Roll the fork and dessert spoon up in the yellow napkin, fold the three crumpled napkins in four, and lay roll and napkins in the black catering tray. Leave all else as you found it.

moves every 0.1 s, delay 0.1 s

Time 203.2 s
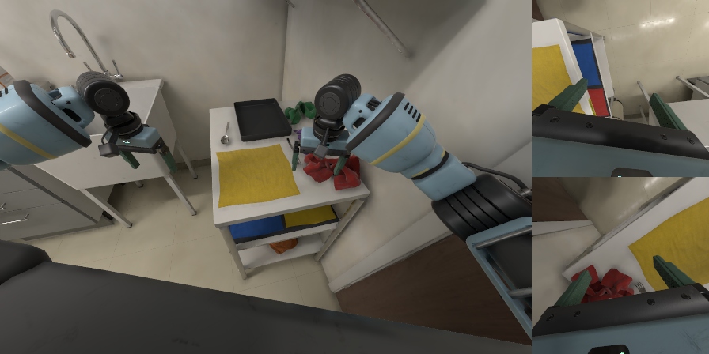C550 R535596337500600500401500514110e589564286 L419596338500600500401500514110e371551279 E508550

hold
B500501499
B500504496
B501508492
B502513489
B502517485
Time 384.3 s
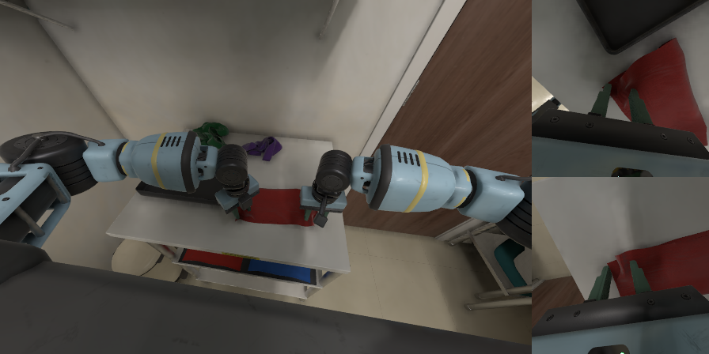C550 R536626315500600500401500510036e605556280 L481627318501600500577500564034e407557305 E508550

R503500499
hold
hold
hold
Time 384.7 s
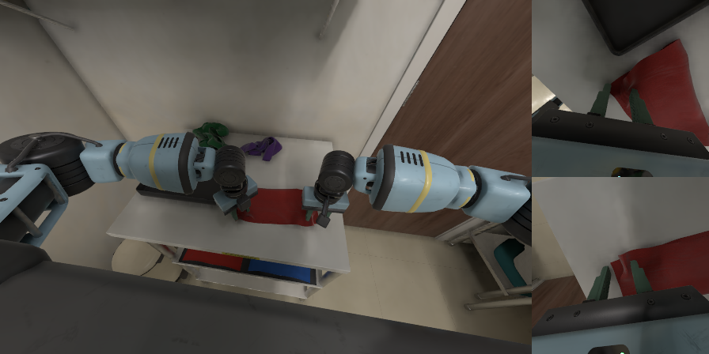C550 R538626315500600500401500510036e606555280 L480627318501600500577500564034e406557305 E508550

R500494501 L500495500500499500503
R500488501 L500489500500496501506
R501483500 L500483500500493501500
R501481500 L500480499501491500508
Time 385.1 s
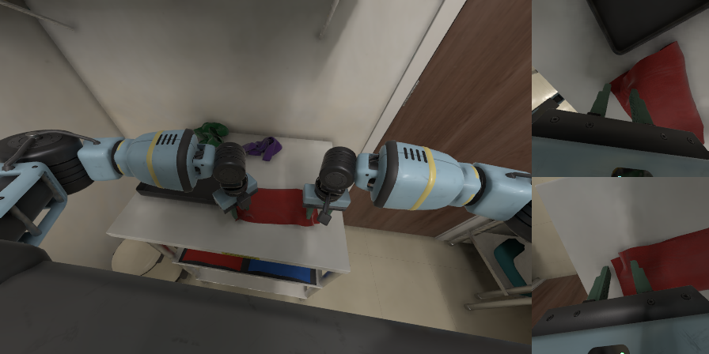C550 R538623315500600500401500510036e606554280 L480624318500600500574501567034e406556305 E508550

R502484500 L500484500501488500500e499490501
R503490500 L501490501500485500509
R505493500 L502493501499484500500
R506494499 L503494501500483500500
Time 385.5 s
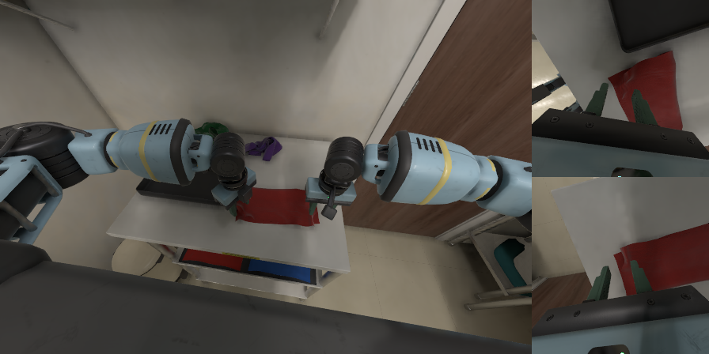C550 R539617315500600500401500510036e608551279 L481617318500600500560500580043e406552305 E508550

R507495499 L504495502500483500500
R508496500 L504495502500483500503
R508496500 L505496503500483500500
R509496499 L506497503500483500500
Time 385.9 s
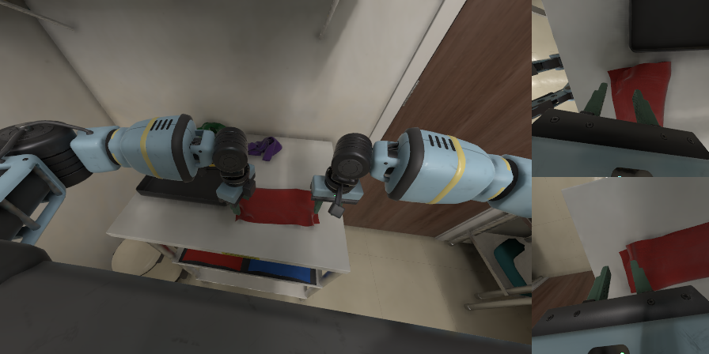C550 R542615314500600500401500510036e610550278 L482615319500600500537500593046e407552306 E508550

R510497500 L507497503500483500500
R510497500 L507497503500483500503e507497503
R509498499 L507498504500483500500
R509498499 L507498504500483500500
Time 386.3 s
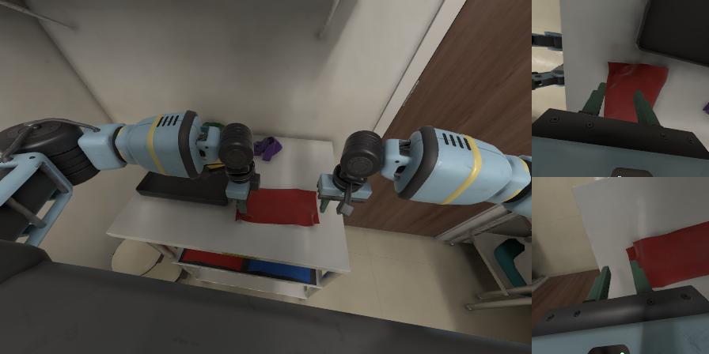C550 R546613314500600500401500510036e613549275 L485614320499600500512500599049e410552307 E508550

R509498500 L507498503500483500500
R509498500 L508498503500483500503
R509498500e505495496 L508499503500483500500
R508498500 L507500503500483500500
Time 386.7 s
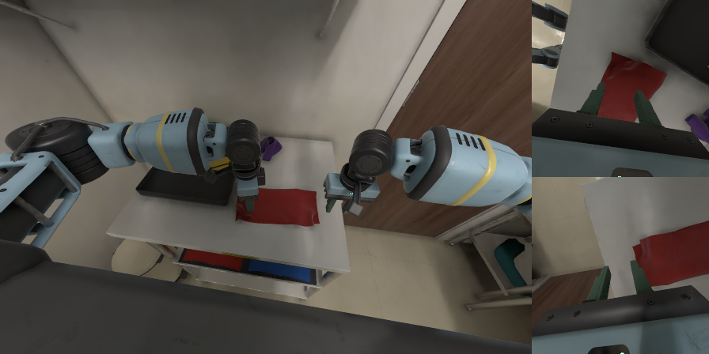C550 R550612314500600500401500510036e616549273 L489613321499600500486500599052e413552308 E508550

R506499501 L507500503500483499500
R506499501 L507500503500483499500
R506498501 L507501503500483500500
R506498501 L508501502500483500504
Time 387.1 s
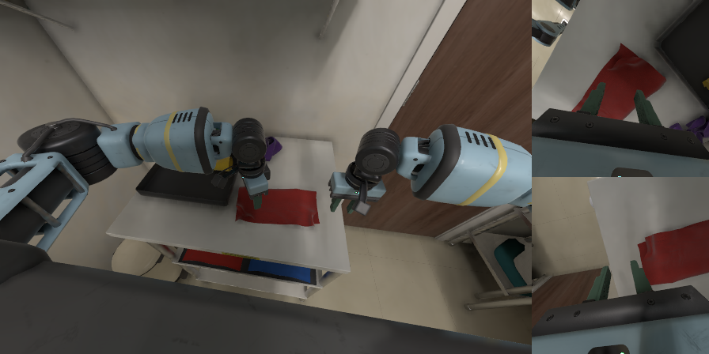C550 R553611314500600500401500510036e618547272 L492613323500600500460500592052e416553308 E508550

R505498501 L508500502500483500500e508498502
R505498501 L508500503500482500500
R505498502 L509501503500483500500
R506499502 L509502502500483500500
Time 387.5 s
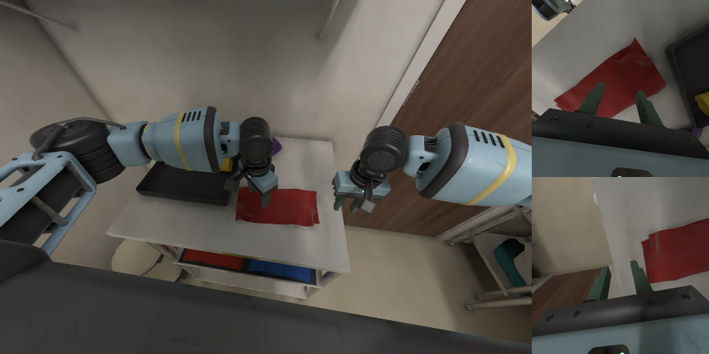C550 R556611315500600500401500510036e619547270 L495613324500600499437500578056e419553309 E508550

R506499501 L509501502500483500500
R505498501 L509501502500483500503
R504498502 L510502502501483500500
R504499502 L510502502501483500500
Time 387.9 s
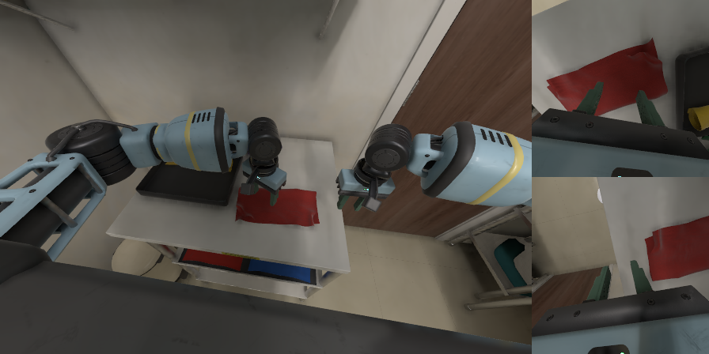C550 R558610316500600500401500510036e620547269 L499614325500600499419500559059e424555310 E508550

R504499502 L510503502500483500500
R505499502 L510503502500483500500
R505499503 L511503501500483499500e510500501
R504500503 L511503502500483499503
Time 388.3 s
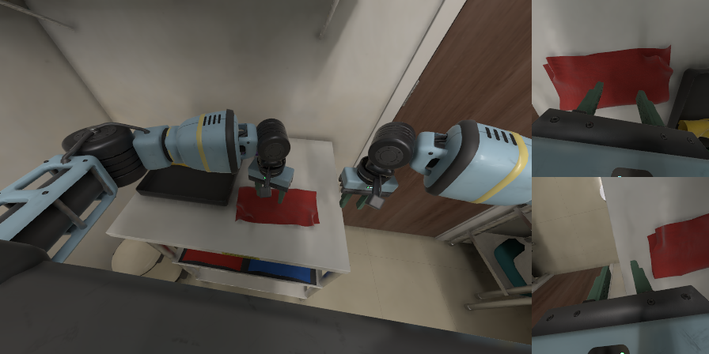C550 R560609317500600500401500510036e621546269 L504615326500600500407500536059e428556310 E508550

R503500502 L510503502500485500500
R503500502 L508503501500487500500
L506502501500490500500
R501500501 L505502501500493500500
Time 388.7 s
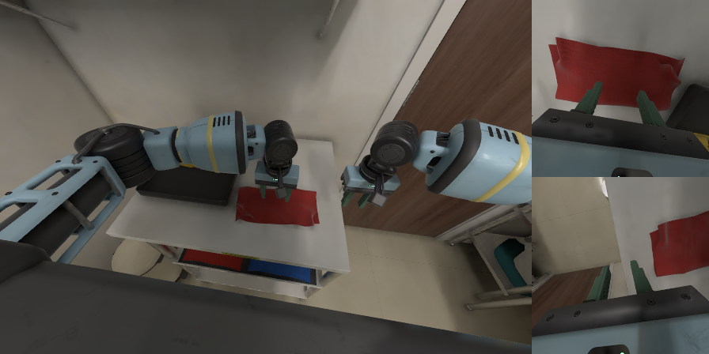C550 R561609318500600500401500510036e621546268 L508616326500600500401500515062e432557310 E508550

hold
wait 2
L500501500
L500503500
L500506500500499500500
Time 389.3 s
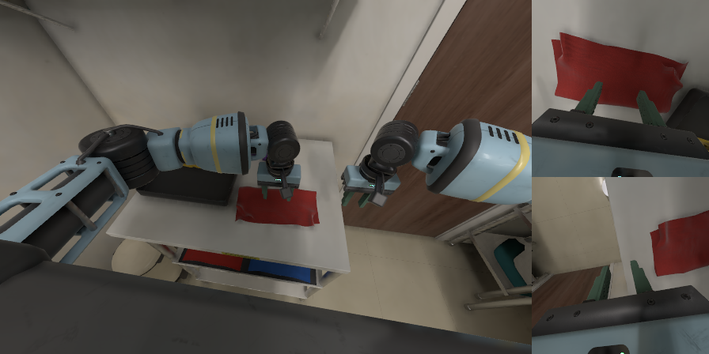C550 R561609318500600500401500510036e621546268 L509617327500600500401500510062e434558310 E508550

L500509500500498500497
L501510500
L501511500500499500497
L501511500501499500500
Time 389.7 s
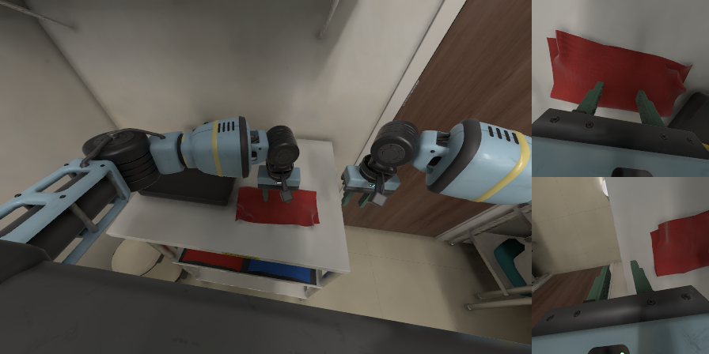C550 R561609318500600500401500510036e621546268 L509620327500600499400500509059e434560310 E508550

L501511499501499500500
L500510499500499500500
L500509500500499500500
L501507501500499500500
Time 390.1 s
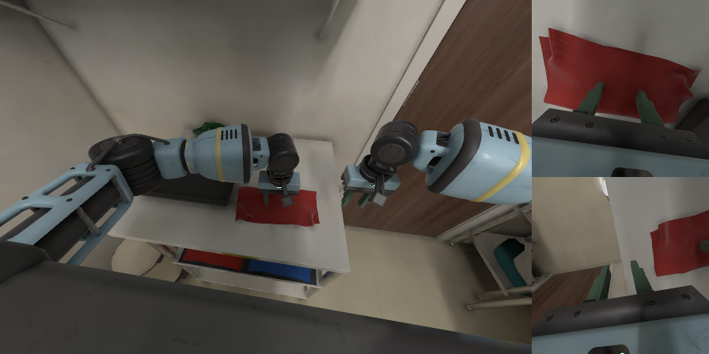C550 R561609318500600500401500510036e621546268 L509625326500600500400500507058e435562309 E508550

L501504500
L500502500
hold
hold
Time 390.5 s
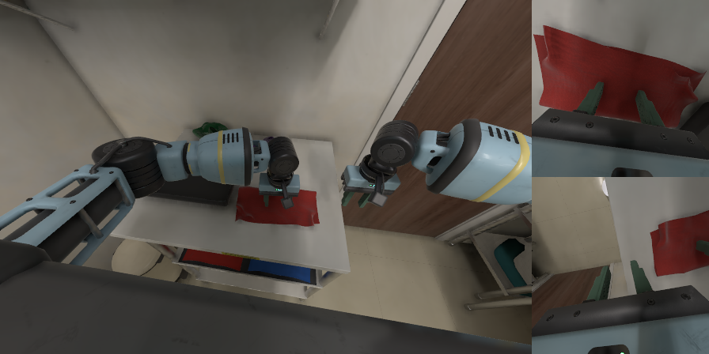C550 R561609318500600500401500510036e621546268 L509627326500600500400500506058e435563309 E508550

hold
L500501500
L500503500
L500504500
L500504500
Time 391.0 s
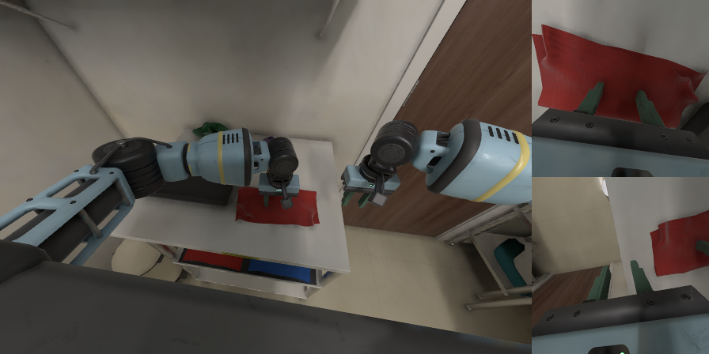C550 R561609318500600500401500510036e621546268 L509628327500600500400500506058e435564309 E508550

L500504500
L500504500
L500504500500500500497
L500505500
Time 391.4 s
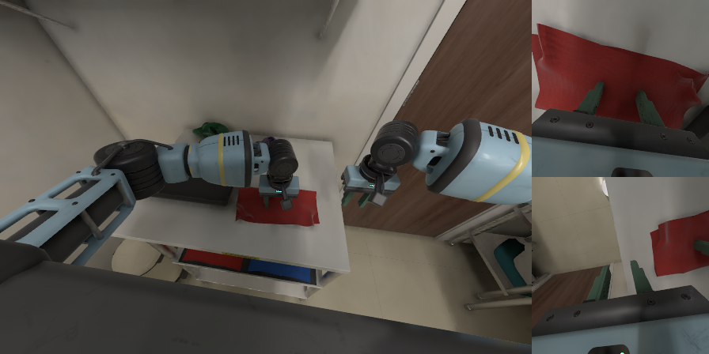C550 R561609318500600500401500510036e621546268 L509629327500600500400500506058e435564309 E508550

hold
L500504500
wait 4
L499504500500500500493
hold
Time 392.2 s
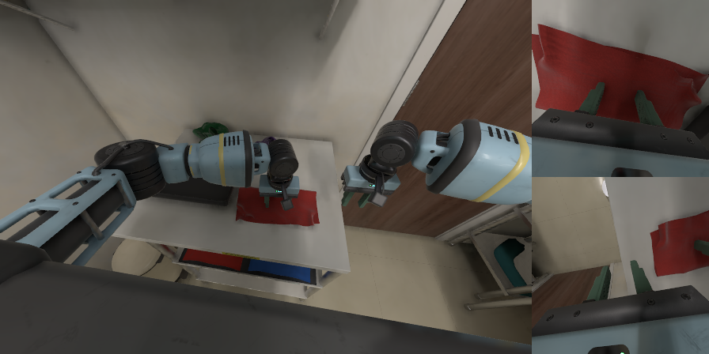C550 R561609318500600500401500510036e621546268 L510629327500600500400500506055e435565309 E508550

hold
hold
L500503500500500500495
hold
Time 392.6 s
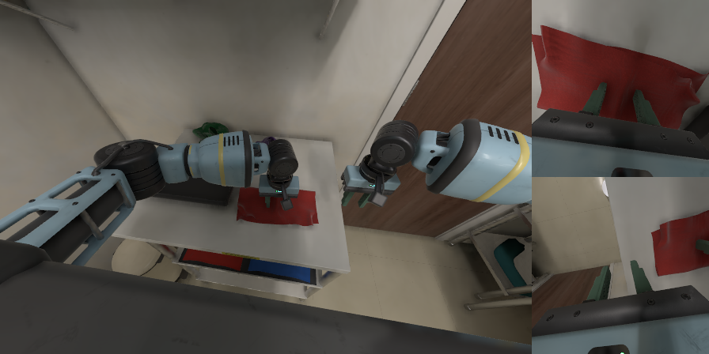C550 R561609318500600500401500510036e621546268 L509629327500600500400500506048e435565309 E508550

L499504500
hold
L499504500500500500494
hold
hold
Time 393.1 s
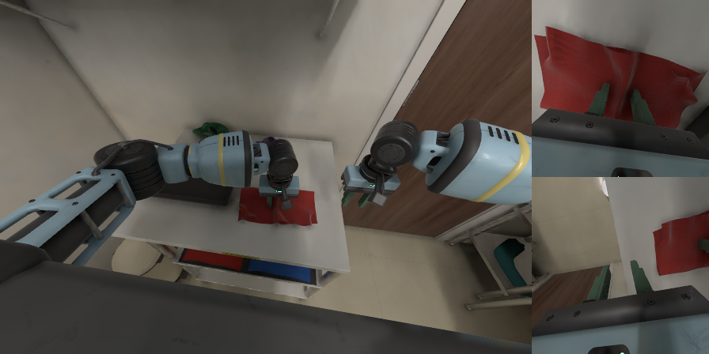C550 R561609318500600500401500510036e621546268 L510629327501600500400501506038e435565309 E508550

hold
L499504500500499501494
hold
L500504499500500500500
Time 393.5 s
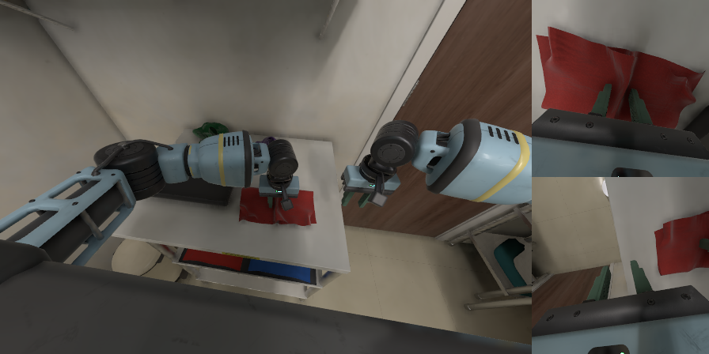C550 R561609318500600500401500510036e621546268 L509629327500600500400500506032e435565309 E508550

hold
L499504500500500500495
hold
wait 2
L499504500499500500493
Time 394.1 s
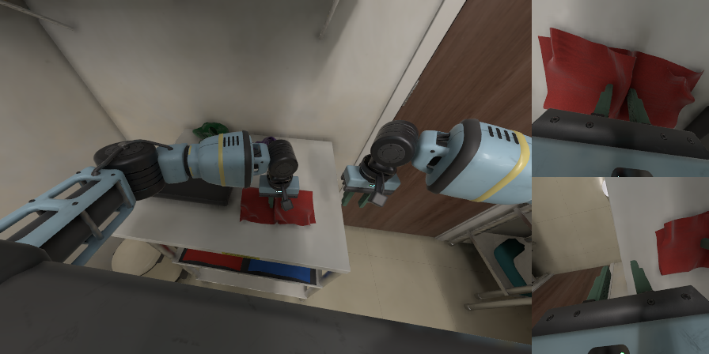C550 R561609318500600500401500510036e621546268 L509629327500600501400500506027e435565309 E508550

hold
hold
hold
L500504500500500500495
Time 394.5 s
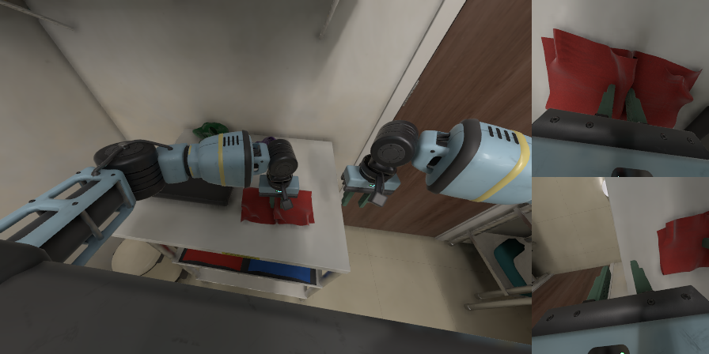C550 R561609318500600500401500510036e621546268 L509629327501600500400501506020e435565309 E508550

hold
hold
hold
L499504500500500500493
hold
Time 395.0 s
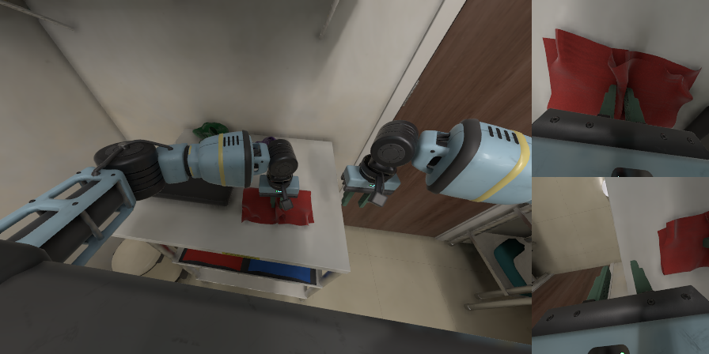C550 R561609318500600500401500510036e621546268 L510629327501600500400501506016e435565309 E508550

hold
hold
L500504500500500500497
hold
L500504499500500501504
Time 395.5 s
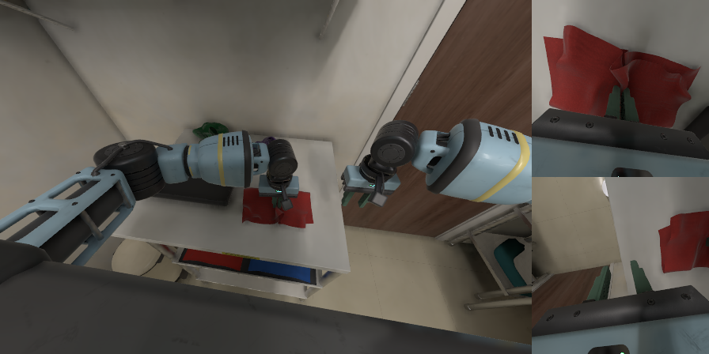C550 R561609318500600500401500510036e621546268 L509629327501600500400501506004e435565309 E508550

hold
L499504500500500500495
hold
hold
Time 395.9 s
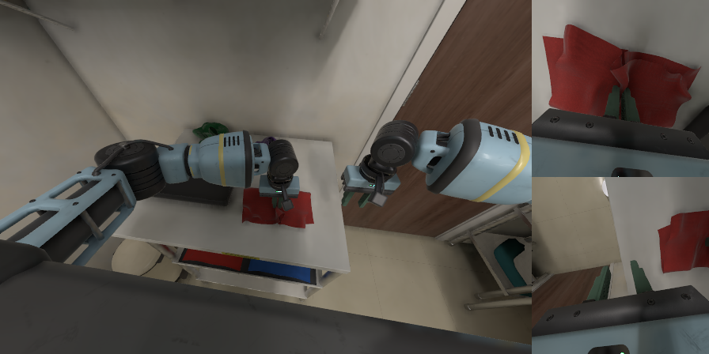C550 R561609318500600500401500510036e621546268 L510629327500600500400500506003e435565309 E508550

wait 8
L500501500
L499500500
L499497500
L499493500
L500490500
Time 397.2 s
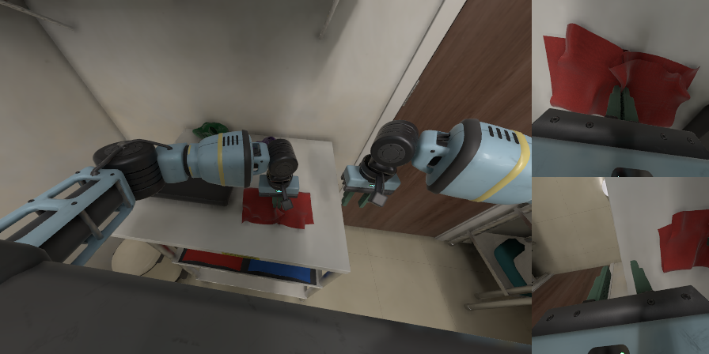C550 R561609318500600500401500510036e621546268 L509628326500600500400500506003e435564309 E508550

R500500500 L500489500
L500489500
L500489500
L500488500
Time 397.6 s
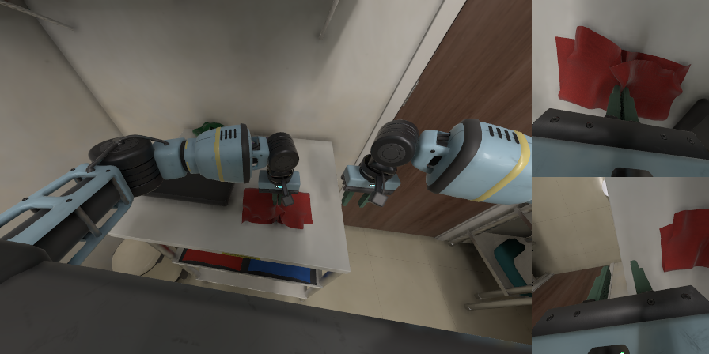C550 R561609318500600500401500510036e621546268 L509624327500600500400500506003e434562309 E508550

L500488500
L500488500
L500489500499500501500
L500490500
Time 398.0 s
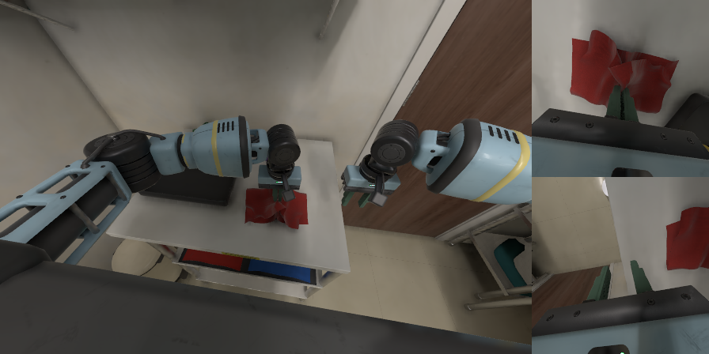C550 R561609318500600500401500510036e621546268 L509618327500600500400500506003e434560310 E508550

L500491500
L500493500
L500496500
hold
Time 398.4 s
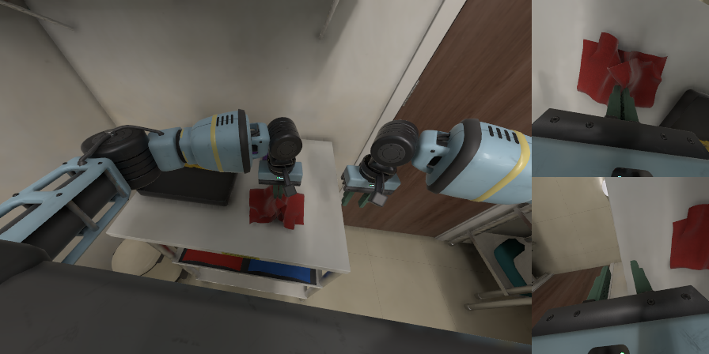C550 R561609318500600500401500510036e621546268 L509615327499600500400499506003e434558310 E508550

hold
L500500500
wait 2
L500498500
L500495500
L500491500
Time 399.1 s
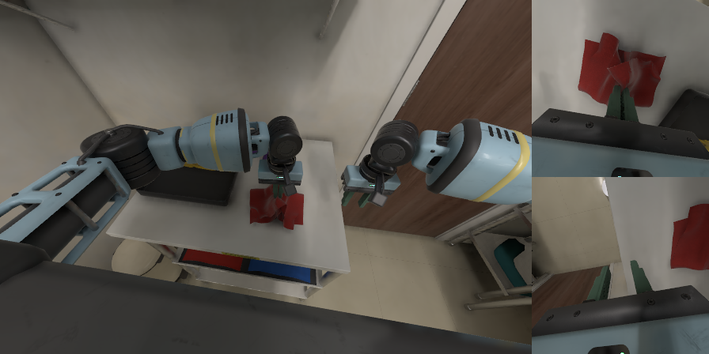C550 R561609318500600500401500510036e621546268 L509614327499600500400500506003e434558310 E508550

L500489500500501500500
L499486500e497490501
L499485500500501499500e498489502
L500485501
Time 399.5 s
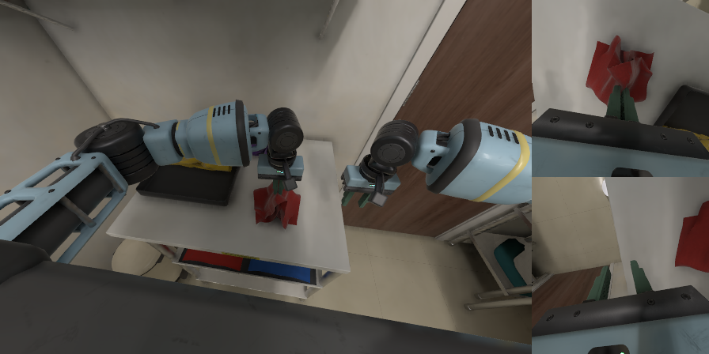C550 R561609318500600500401500510036e621546268 L509608327500600500400500507003e434555311 E508550

L500485501500501500500
L500484501
L499485501500501500500
L498485502
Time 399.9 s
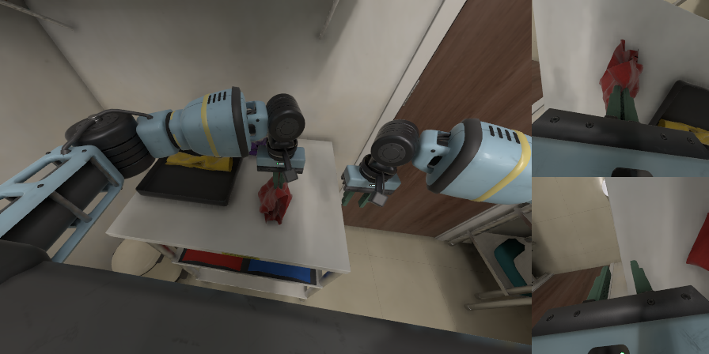C550 R561609318500600500401500510036e621546268 L509602327500600500400500508003e434551311 E508550

L497485503500501500500
L495486504500502500500
L494486504
L495487504500501500500
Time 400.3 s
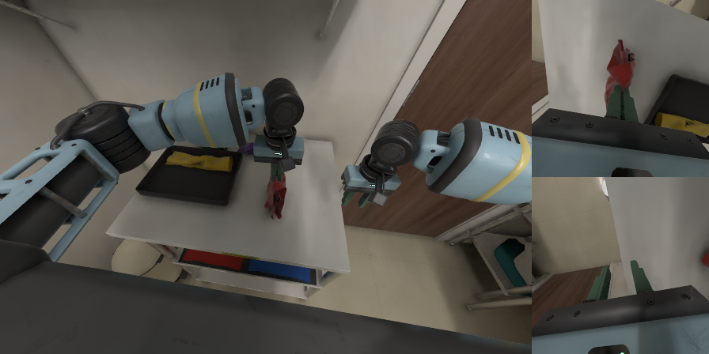C550 R561609318500600500401500510036e621546268 L507595328500600500401500510003e433548311 E508550

L495489504
L496492503
L498495502
L499498501
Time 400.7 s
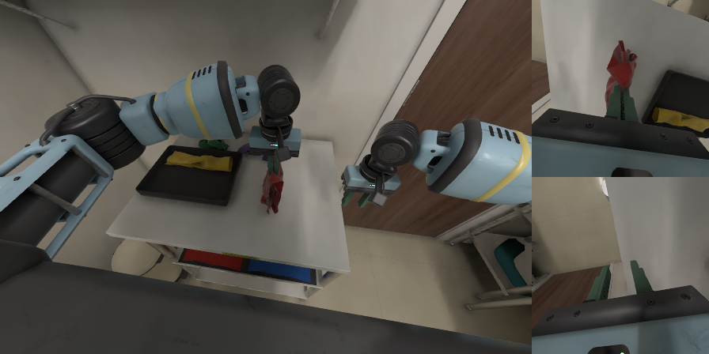C550 R561609318500600500401500510036e621546268 L505591330500600500401500511003e431546311 E508550

hold
L500500500500501500500
hold
hold
L495499502
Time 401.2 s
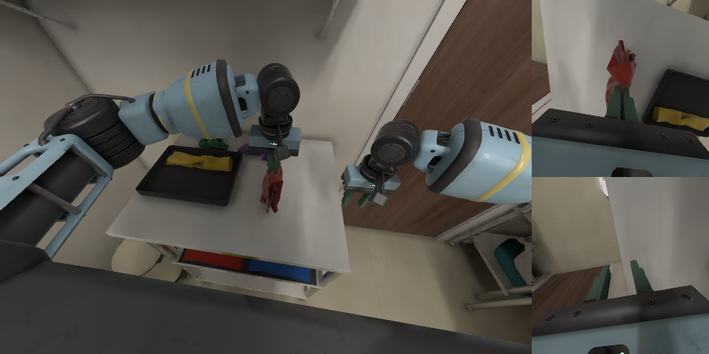C550 R561609318500600500401500510036e621546268 L505590330500600500401500512003e431545312 E508550

L489497505
L482495508
L477493509500501500500e481494498
L472492511e478493497
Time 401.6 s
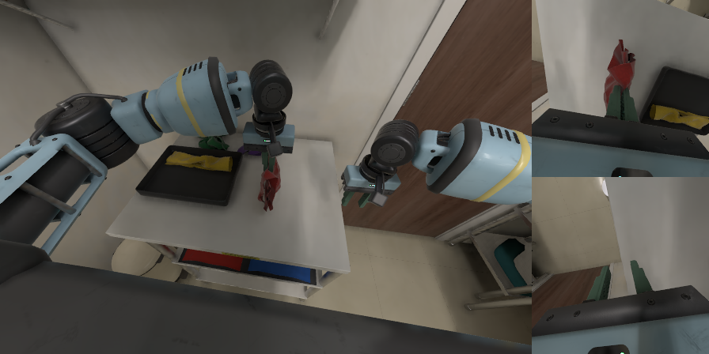C550 R561609318500600500401500510036e621546268 L501589332500600500401500512003e427545311 E508550

L469492512500501500500e476495496
L467494512500502501500e476497495
L466496512e476498494
L467497511
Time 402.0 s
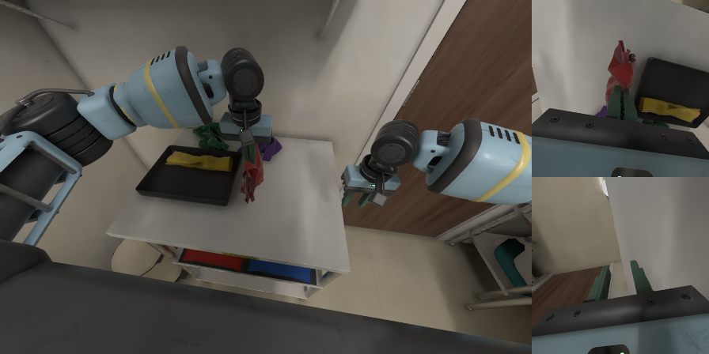C550 R561609318500600500401500510036e621546268 L487586337500600500401500514003e417543309 E508550

L467499510
L466500509
L465500509
L465500509
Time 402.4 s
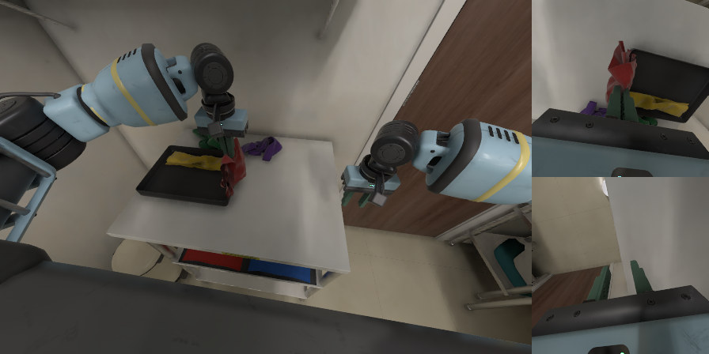C550 R561609318500600500401500510036e621546268 L473586341500600500401500515003e406543306 E508550

L465500509
L465500509e479498489
L465500509e479497488
L466500509e480498488
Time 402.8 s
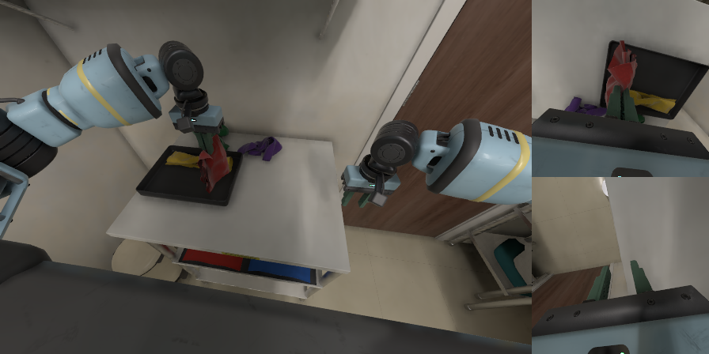C550 R561609318500600500401500510036e621546268 L457586345500600500401500515003e396544301 E508550

L465501508
L465500508
L465499508
L465500508
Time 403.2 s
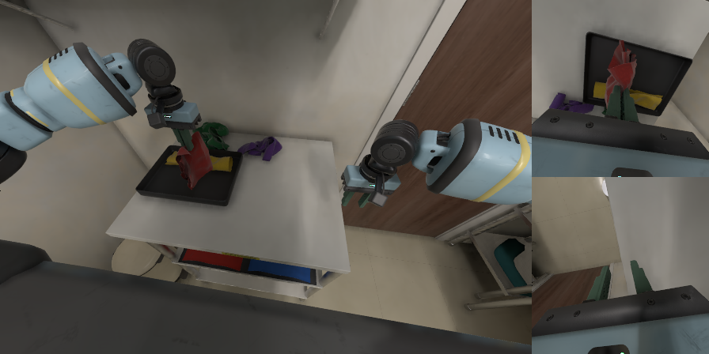C550 R561609318500600500401500510036e621546268 L442585349500600500401500515003e388543296 E508550

L465500508
L465500507
L465500506
L466501506
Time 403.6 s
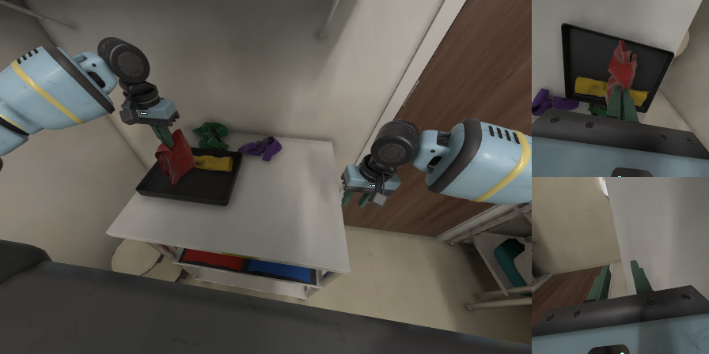C550 R561609318500600500401500510036e621546268 L427585352500600500401500515003e382544291 E508550

L466502506e489497489
L466505506
L467507506
L470511505
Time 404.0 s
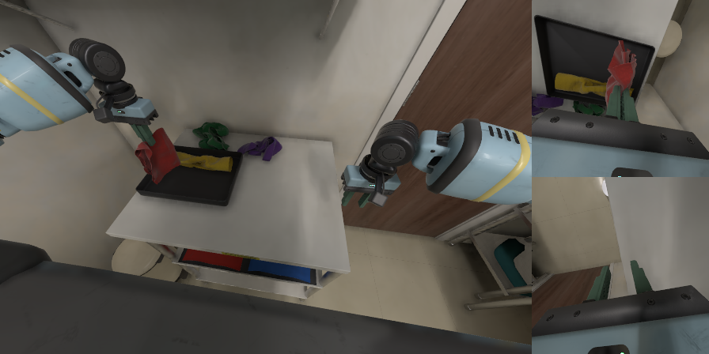C550 R561609318500600500401500510036e621546268 L413586355500600500401500515003e377543287 E508550

L474510505
L481507503
L487505502
L493503501
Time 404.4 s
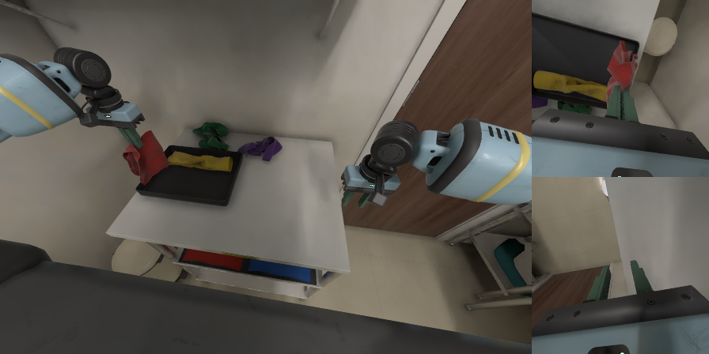C550 R561609318500600500401500510036e621546268 L400591357500600500401500515003e375545285 E508550

hold
hold
hold
hold
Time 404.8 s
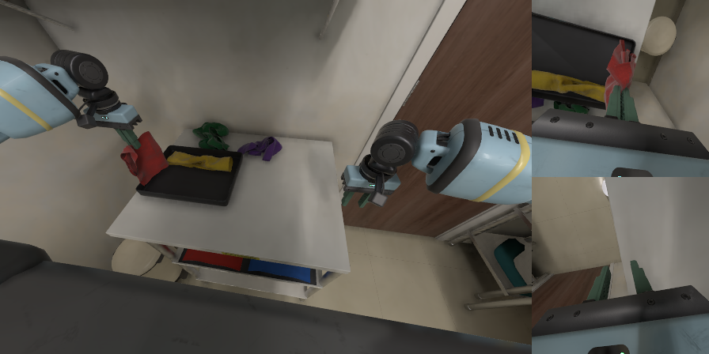C550 R561609318500600500401500510036e621546268 L398591357500600500401500515003e375545284 E508550

hold
hold
hold
hold
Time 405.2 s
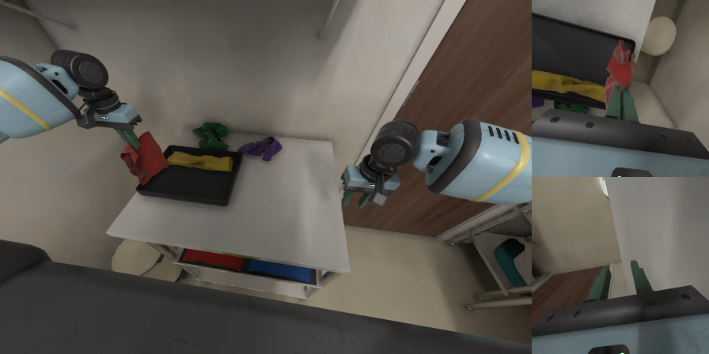C550 R561609318500600500401500510036e621546268 L398591357500600500401500515003e375545284 E508550

hold
L501501500
L503503500500501501500
L505506499
L506507499501500502500
L507508499501500503500
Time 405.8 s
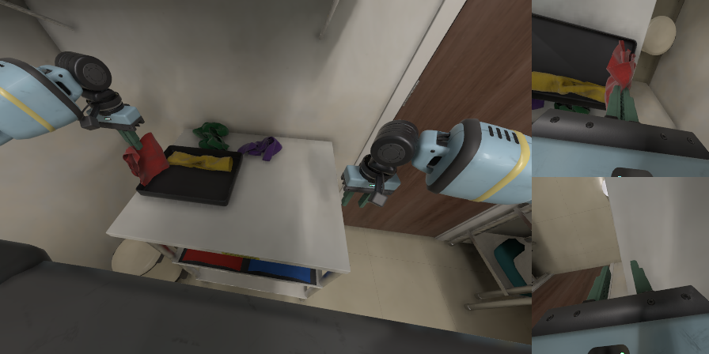C550 R561609318500600500401500510036e621546268 L400593357499600500401499516003e375545285 E508550

L508509498500500503500
L509510498500500504500
L510509499501500504500
L510508499501500504500
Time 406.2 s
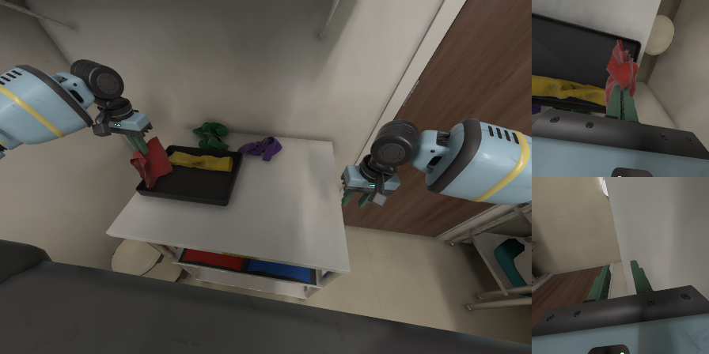C550 R561609318500600500401500510036e621546268 L403597356493600501401493515003e376547285 E508550

L510508498501500504500
L510508498500500504500
L510508499500500504500
L510509499501500504500e505499505
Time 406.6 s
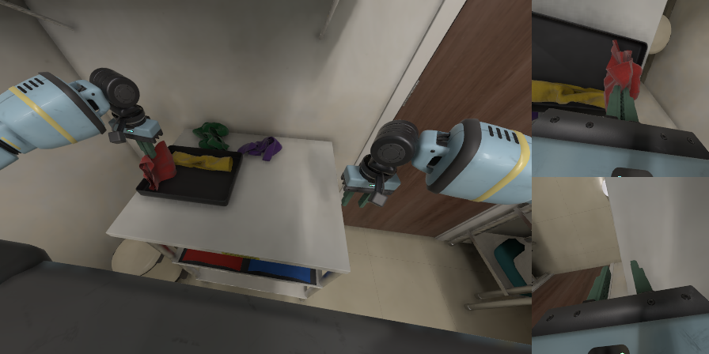C550 R561609318500600500401500510036e621546268 L407600356487599502402487515003e377548287 E508550

L510509498501500504500
L509508498501500504500
L509509498500500505500
L509509499500500505500
